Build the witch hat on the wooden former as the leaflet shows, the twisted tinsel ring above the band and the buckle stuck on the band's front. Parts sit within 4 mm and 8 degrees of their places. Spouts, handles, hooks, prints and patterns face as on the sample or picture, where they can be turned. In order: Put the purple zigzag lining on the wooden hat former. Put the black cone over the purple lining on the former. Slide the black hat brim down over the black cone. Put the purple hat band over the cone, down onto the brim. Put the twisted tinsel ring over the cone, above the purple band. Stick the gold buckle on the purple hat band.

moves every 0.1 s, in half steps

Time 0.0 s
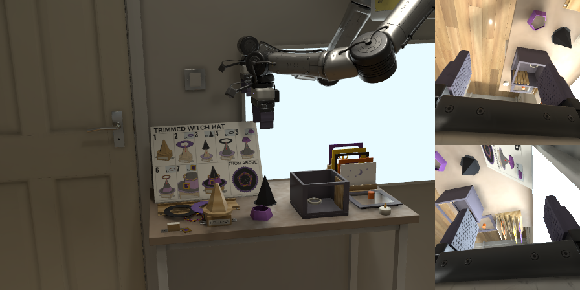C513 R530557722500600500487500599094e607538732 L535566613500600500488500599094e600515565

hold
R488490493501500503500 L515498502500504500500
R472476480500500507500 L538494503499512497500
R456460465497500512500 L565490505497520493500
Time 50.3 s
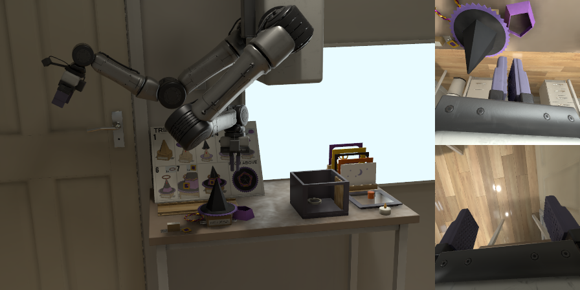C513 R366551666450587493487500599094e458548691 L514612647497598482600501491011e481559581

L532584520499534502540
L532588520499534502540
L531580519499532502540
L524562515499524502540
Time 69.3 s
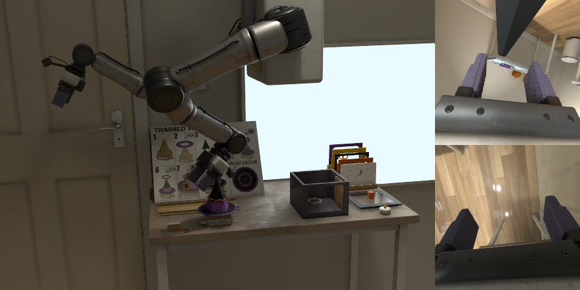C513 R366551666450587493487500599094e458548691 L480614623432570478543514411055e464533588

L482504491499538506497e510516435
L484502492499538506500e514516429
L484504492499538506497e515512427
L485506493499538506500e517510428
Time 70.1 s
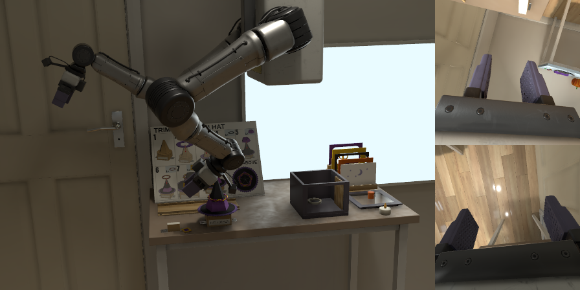C513 R366551666450587493487500599094e458549691 L474617620425564518487513402043e471538560

L494524499500538504497e525506449
L496526500500538504500e523506455
L496526500499538506497e521504459
L496526500499538506500e523506460
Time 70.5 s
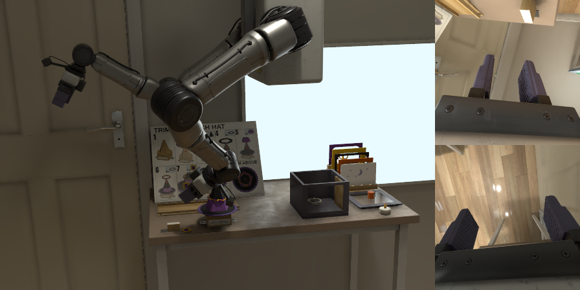C513 R366551666450587493487500599094e458549691 L473623620430561538460511409037e476540551

L496526500499540506500e527506458
L496526500500540504500e532508456
L497526498500538504500e533510459
L498526499499538506500e533512462
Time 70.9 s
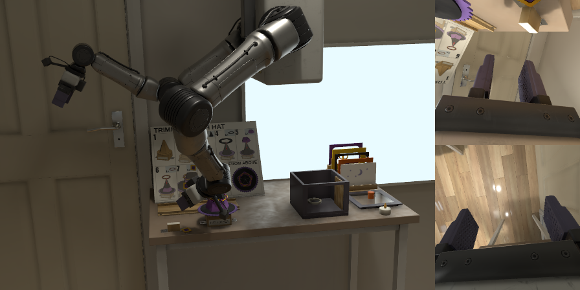C513 R366551666450587493487500599094e458548691 L472629620442559556436508424037e482541542

L498526499499538506500e536514466
L499524497500538504500e537516467
L499522497500532504500e534516472
L499518497500526504500e529516480
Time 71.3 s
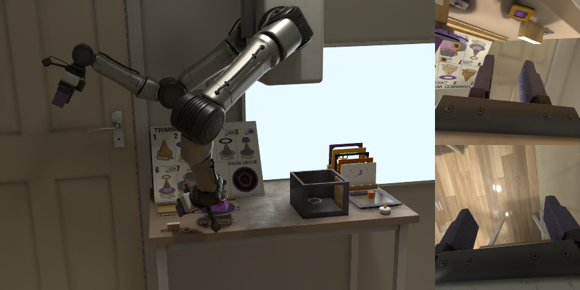C513 R366551666451587493487500599094e458549691 L472634620455557569418505443037e490545535

Le518508490
L498502499500504500500
hold
hold
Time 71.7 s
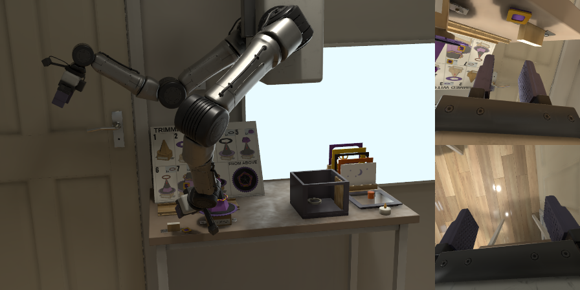C513 R366551666450587493487500599094e458548691 L472634619458557570416504446037e492546534

L501522503501500506500e522528502
L498544503503500511500e543552503
L503552502502498508500e550556507
L501544498500498504500e541544509
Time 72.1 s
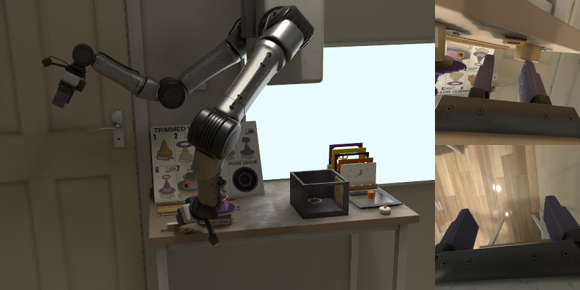C513 R366551666451587493487500599094e458549691 L472643620455554571416501446037e499554535

L499532497e525528509
L498522499
L500512500
hold
